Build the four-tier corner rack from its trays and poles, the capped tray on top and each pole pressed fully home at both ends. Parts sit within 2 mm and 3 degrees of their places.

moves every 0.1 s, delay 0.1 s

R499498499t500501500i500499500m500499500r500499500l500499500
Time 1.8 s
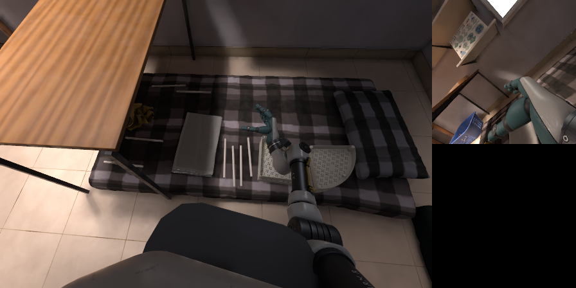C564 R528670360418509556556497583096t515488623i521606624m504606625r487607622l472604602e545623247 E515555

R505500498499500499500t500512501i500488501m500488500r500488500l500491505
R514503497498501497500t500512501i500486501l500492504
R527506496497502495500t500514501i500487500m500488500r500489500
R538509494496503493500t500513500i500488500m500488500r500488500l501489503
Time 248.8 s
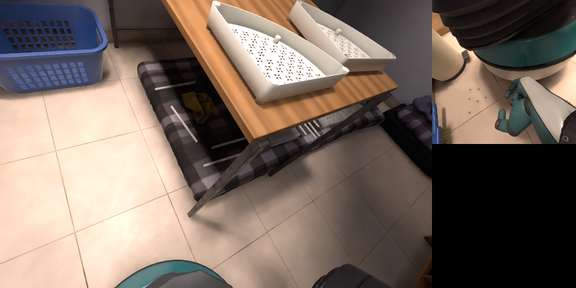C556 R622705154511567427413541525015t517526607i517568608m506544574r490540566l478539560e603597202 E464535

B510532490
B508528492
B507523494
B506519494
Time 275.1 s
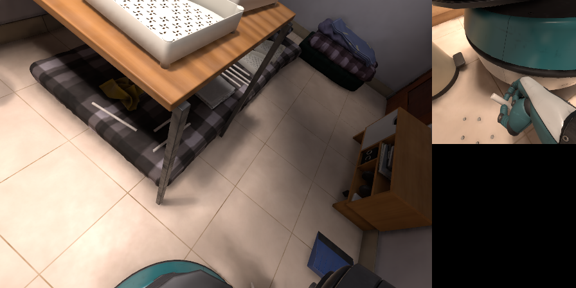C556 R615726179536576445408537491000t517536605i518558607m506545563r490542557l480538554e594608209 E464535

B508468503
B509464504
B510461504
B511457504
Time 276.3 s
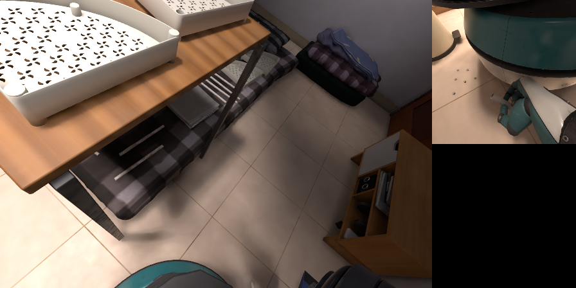C556 R615726178536576445408537491000t517536605i518558607m506545563r490542557l480538554e595608210 E464535

B517431506
B518430506
B519428507
B519426507
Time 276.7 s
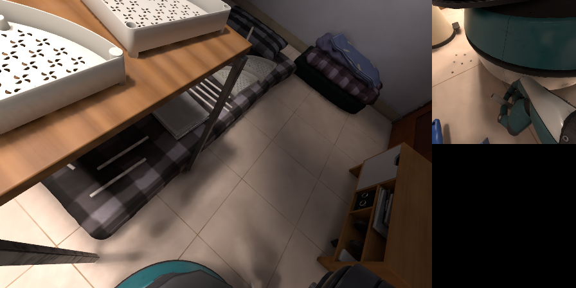C556 R615726179536576445408537491000t517536605i518558607m506545563r490542557l480538554e596608211 E464535

B519425507
B519425507
B520425508
B520424508
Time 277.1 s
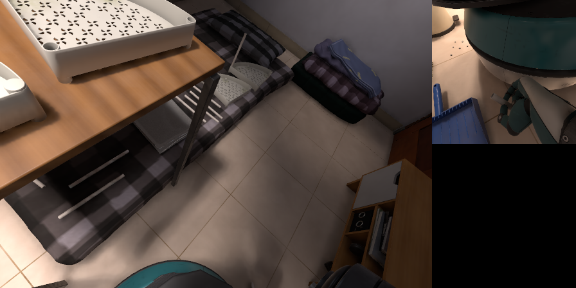C556 R615726178536576445408537491000t517536605i518558607m506545563r490542557l480538554e596608211 E464535

B520424507
B519425507
B519425507
B519426507
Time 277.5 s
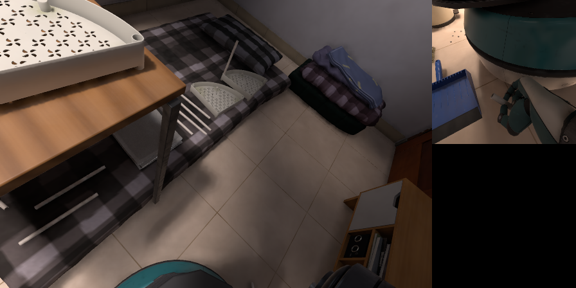C556 R615726178536576445408537491000t517536605i518558607m506545563r490542557l480538554e596607211 E464535

B519427507
B518428507
B518429507
B518431506
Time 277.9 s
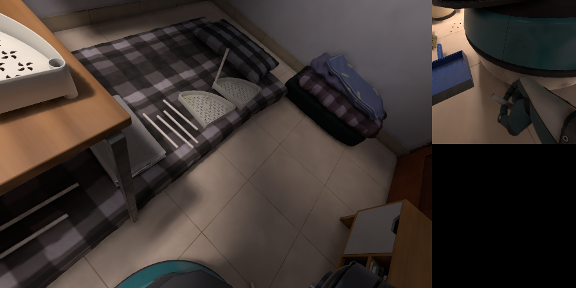C556 R615726178536576445408537491000t517536605i518558607m506545563r490542557l480538554e596607210 E464535

B517434506
B516436506
B516439506
B515441505
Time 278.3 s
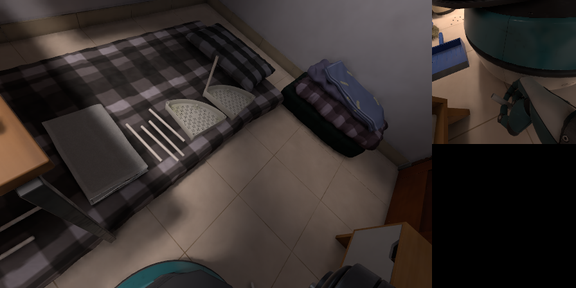C556 R615726178536576445408537491000t517536605i518558607m506545563r490542557l480538554e595607210 E464535

B514444505
B513447505
B513451505
B512454505
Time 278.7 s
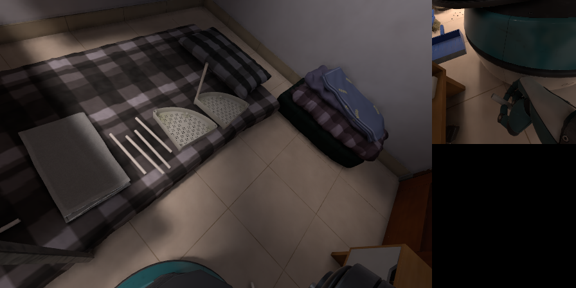C556 R615726178536576445408537491000t517536605i518558607m506545563r490542557l480538554e594607209 E464535

B511457504
B510460503
B509464503
B508469503
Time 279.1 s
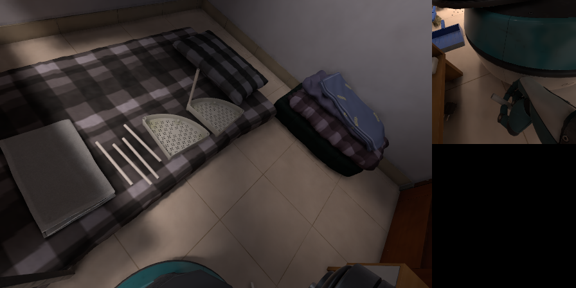C556 R615726178536576445408537491000t517536605i518558607m506545563r490542557l480538554e594607209 E464535

B507474503
B506478502
B505481502
B503485501
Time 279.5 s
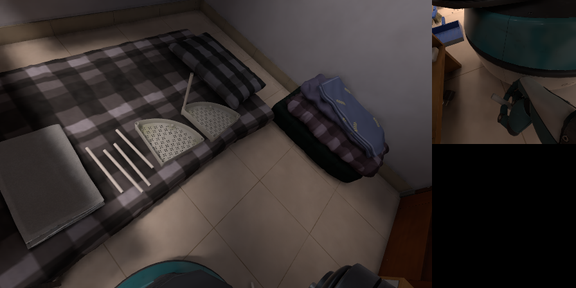C556 R615726178536576445408537491000t517536605i518558607m506545563r490542557l480538554e594607208 E464535

B502490501
B501495501
B501497500
B502492500
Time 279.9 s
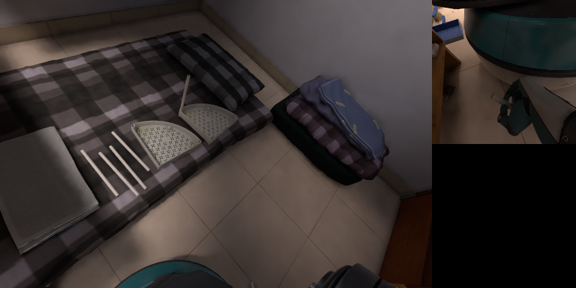C556 R615726178536576445408537491000t517536605i518558607m506545563r490542557l480538554e593607207 E464535

B505483500
B508472500
B510463500
B512454501
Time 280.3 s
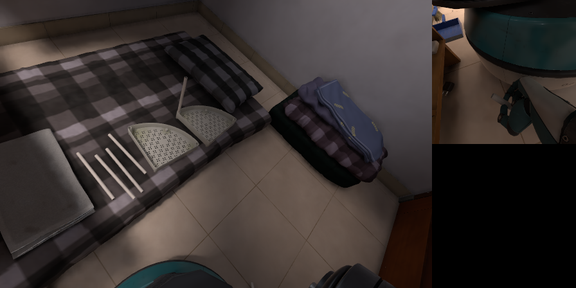C556 R616726179536576445408537491000t517536605i518558607m506545563r490542557l480538554e595608210 E464535

B514447501
B515442500
B517438500
B518434501
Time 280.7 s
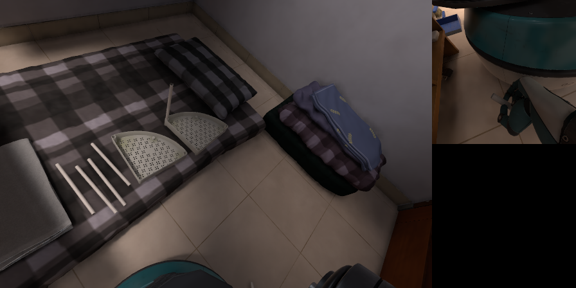C556 R615726178536576445408537491000t517536605i518558607m506545563r490542557l480538554e595608210 E464535

B518431501
B518432500
B518432500
B517436501
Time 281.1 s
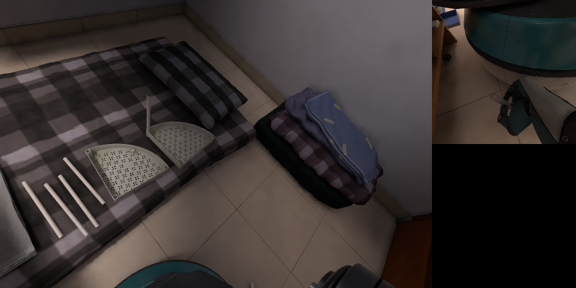C556 R615726178536576445408537491000t517536605i518558607m506545563r490542557l480538554e595608210 E464535

B516439501
B515445500
B513451500
B511459500
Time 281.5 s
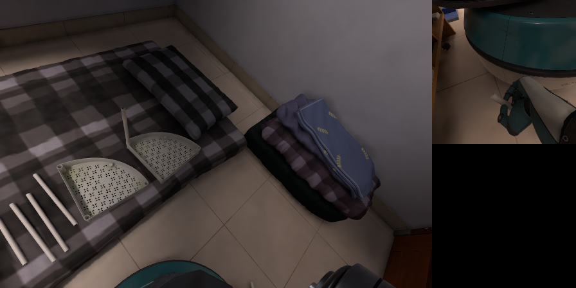C556 R615726178536576445408537491000t517536605i518558607m506545563r490542557l480538554e595607209 E464535

B508469501
B506478500
B503488500
hold
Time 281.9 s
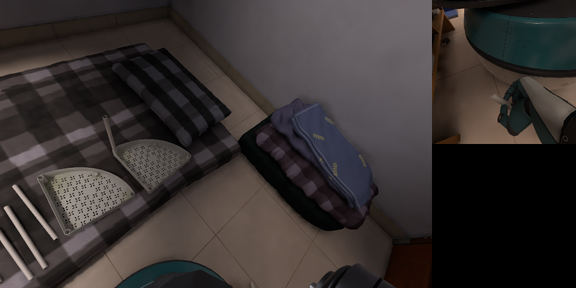C556 R615726178536576445408537491000t517536605i518558607m506545563r490542557l480538554e593607207 E464535

hold
hold
hold
hold
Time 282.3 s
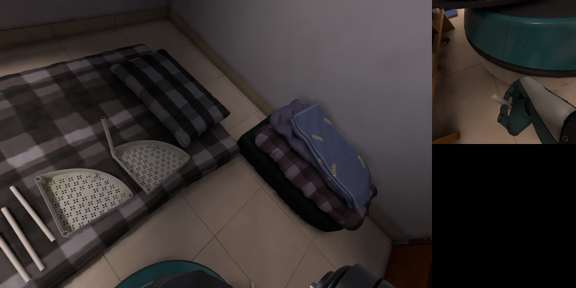C556 R615726178536576445408537491000t517536605i518558607m506545563r490542557l480538554e593608208 E464535

R498495510499500499500
R496491521499500497500
R492487533499500495500
R489485541500501493500
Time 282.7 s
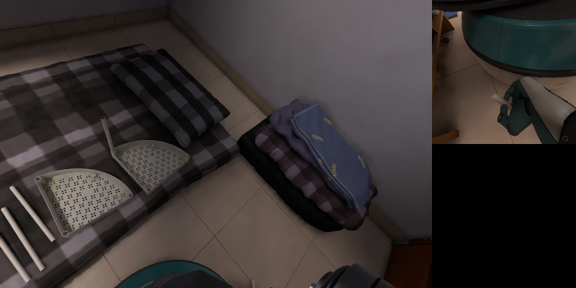C556 R614724184538574445409539490000t517536605i518558607m506545563r490542557l480538554e597604205 E464535

R486485548502502492500
R483484550503503492500
R480485550505505492500
R478485550506506492500
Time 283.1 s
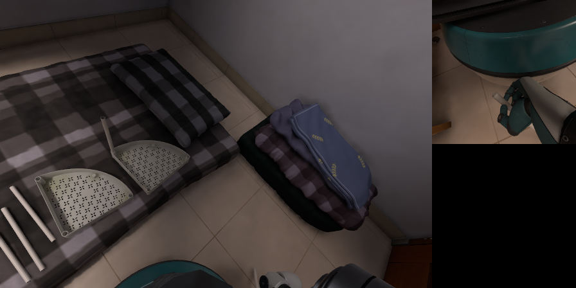C556 R608718204544571445413549494000t517536605i518558607m506545563r490542557l480538554e602599205 E464535

R476486549507507493500
R475487549508508495500
R474488548508509496500
R473488547508510497500
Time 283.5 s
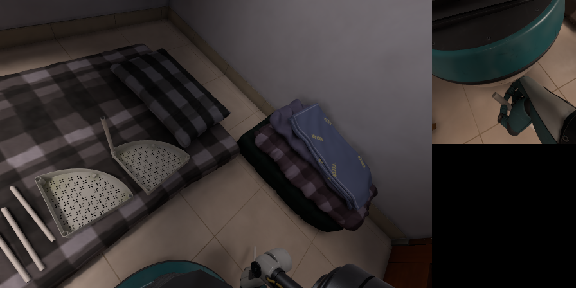C556 R599713225545573448418557508000t517536605i518558607m506545563r490542557l480538554e605598208 E464535

R471487548509511497500
R470487547509512498500
R470488545509512500500
R469488545509513501500
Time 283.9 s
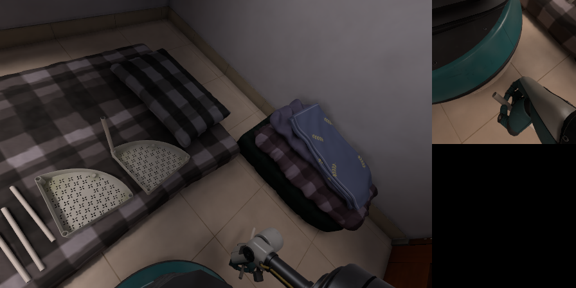C556 R587708245540577450423558528000t517536605i518558607m506545563r490542557l480538554e605599213 E464535

R469487544509513501500
R469486544508513502500
R469486544508514503500
R468486545508514504500
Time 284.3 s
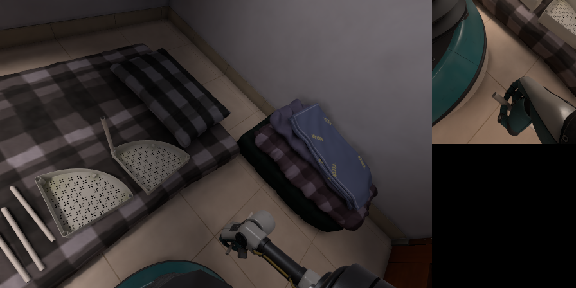C556 R574704263529583453429552548000t517536605i518558607m506545563r490542557l480538554e604602219 E464535

R468485543508514505500
R468484543507514506500
R469483542507514507500
R468483542506514507500
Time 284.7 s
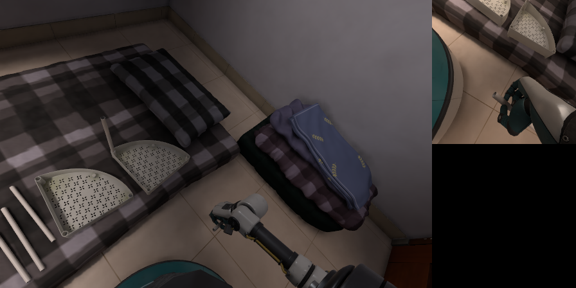C556 R561698282513590458438541567000t517536605i518558607m506545563r490542557l480538554e600606225 E464535

R468481541506514508500
R469481541506514509500
R470479540505514509500
R469478540505513510500
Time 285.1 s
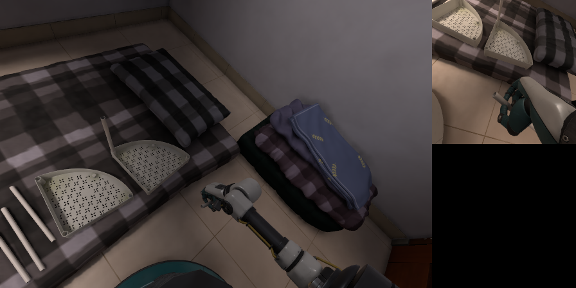C556 R547691300495593464449528581000t517536605i518558607m506545563r490542557l480538554e596610232 E464535

R469477540505513511500
R470477539504513511500
R470475538503513511500
R470474538503513512500
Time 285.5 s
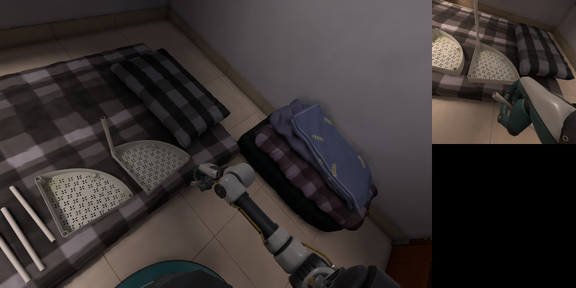C556 R534682317475593473462516591000t517536605i518558607m506545563r490542557l480538554e590614239 E464535

R471472537503512512500
R471471536503511513500
R471469536503511513500
R472469535502511513500
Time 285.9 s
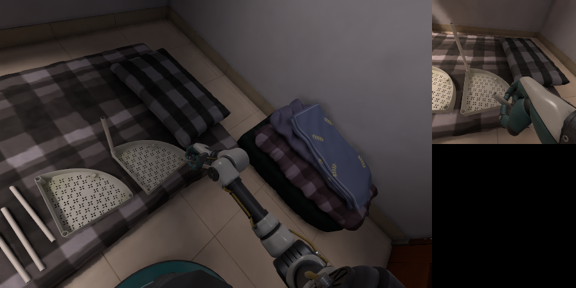C556 R521671333454587482476507597000t517536605i518558607m506545563r490542557l480538554e583617246 E464535

R472467534502511514500
R472468533502510514500
R475473530501509514500
R478480526501507512500
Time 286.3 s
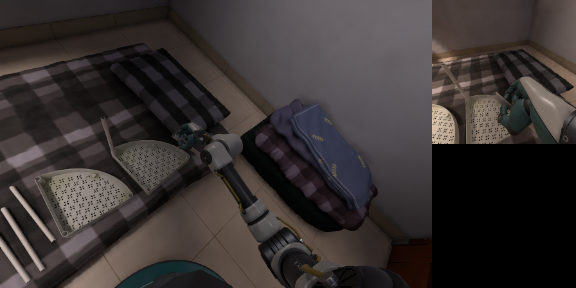C556 R509658348436577492489501599000t517536605i518558607m506545563r490542557l480538554e574618253 E464535

R486497516500505508500
R493510507
R498511501501501501500
hold
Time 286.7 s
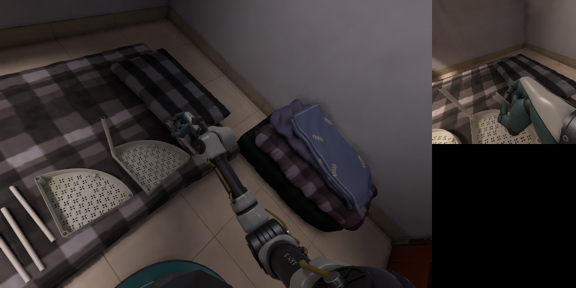C556 R504659354429570496495501600000t517536605i518558607m506545563r490542557l480538554e569619255 E464535

hold
R500499499500500500500
R500499499
hold
